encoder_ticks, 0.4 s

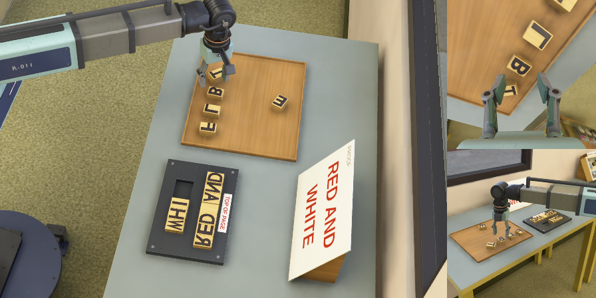R joints -30 89 103 100 0 -89 88, 623 330 70, 0 0 -100, -85 -53 0, 54. Torso joints 640. Camera 770 -988 1439, -5 62 -78, 99 15 6
1707,3059,103,100,2046,1034,3047,54,640

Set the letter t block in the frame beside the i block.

1658,3052,120,117,2047,1046,3013,54,640
